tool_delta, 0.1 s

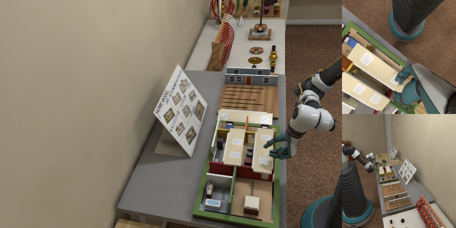R 289 907 848, -79 57 23, 56 82 -14, 26, tips 15 26 125, 23 67 125, 6 67 125, -10 40 66, -22 39 59. Base. Camera 1078, -7 62 78, 99 12 0

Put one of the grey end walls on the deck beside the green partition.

R532516488521499501499t500500500i500500500m500499500r500500500l500500499 B500500500
